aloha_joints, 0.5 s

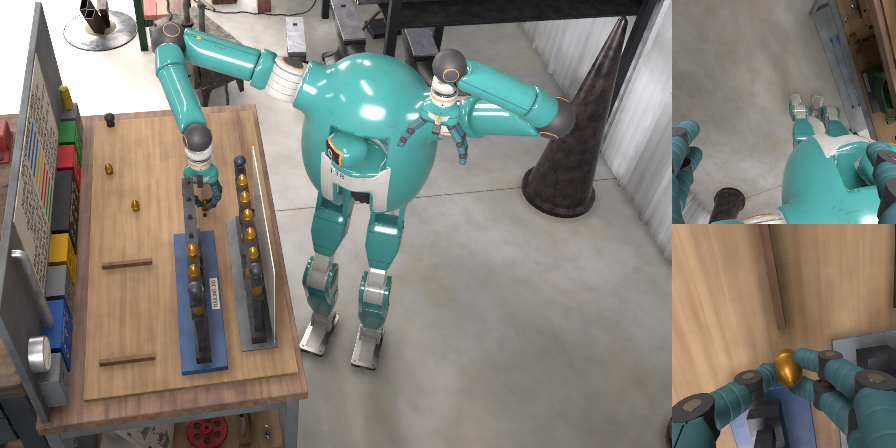R joints 118 105 -121 130 -85 68 113, 322 -375 942, 0 -1 -100, -34 94 -1, 8, tips 0 -12 144, 12 15 146, -12 11 145. L joints 132 80 -64 112 -42 113 -15, 276 208 1276, 0 0 -100, 0 -100 0, 126, tips 0 75 145, 12 -74 147, -12 -74 147. Torso joints 473. Base. Camera 1637 293 2446, -66 -15 -73, -28 96 6
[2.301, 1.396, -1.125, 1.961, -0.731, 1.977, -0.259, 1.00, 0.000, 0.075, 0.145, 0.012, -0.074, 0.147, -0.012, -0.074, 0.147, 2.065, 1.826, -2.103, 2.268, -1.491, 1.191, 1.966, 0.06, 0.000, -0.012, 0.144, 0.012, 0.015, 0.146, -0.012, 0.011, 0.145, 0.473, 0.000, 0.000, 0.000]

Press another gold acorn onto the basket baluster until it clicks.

[2.300, 1.396, -1.125, 1.962, -0.731, 1.977, -0.259, 1.00, 0.000, 0.075, 0.145, 0.012, -0.074, 0.147, -0.012, -0.074, 0.147, 2.131, 1.829, -2.018, 2.219, -1.376, 1.324, 1.916, 0.00, 0.000, 0.023, 0.121, 0.012, -0.016, 0.130, -0.012, -0.013, 0.133, 0.473, 0.000, 0.000, 0.000]
